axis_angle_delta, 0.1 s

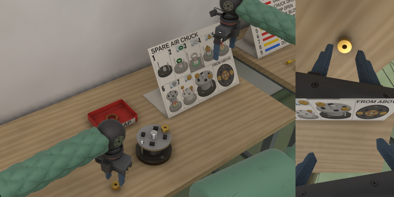R 532 -681 245, 0 0 -100, 0 -100 0, 110. L 523 -44 51, 0 0 -100, -98 -20 0, 42. Camera -40 418 986, 52 -57 -64, -75 -67 -1

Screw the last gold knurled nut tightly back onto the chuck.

right position: 0.0 0.0 0.0; rotation: -0.82 -0.55 0.16 0.1
left position: 0.0 0.0 -0.4; rotation: 0.04 0.03 1.00 1.8
